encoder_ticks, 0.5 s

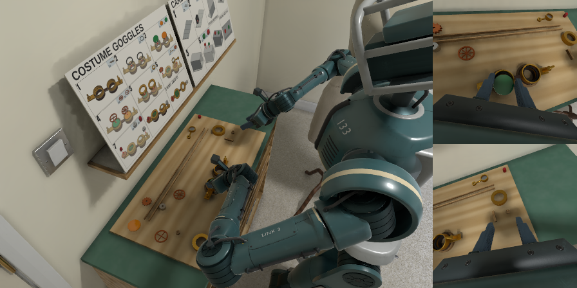R joints 42 67 -72 130 19 -69 -101, 435 -266 105, 65 -7 -76, -10 -100 1, 47. L joints 62 33 -99 113 19 -62 -106, 452 29 63, 59 -29 -75, -43 -90 1, 43. Torso joints 443. Base. Camera 196 625 911, 27 -65 -71, -92 -39 0
2532,2807,1225,3525,2262,1258,894,47,2758,2419,926,3336,2263,1345,846,43,443,0,0,2048

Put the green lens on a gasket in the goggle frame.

2532,2807,1225,3525,2262,1258,894,47,2757,2403,926,3302,2266,1363,840,40,443,0,0,2048
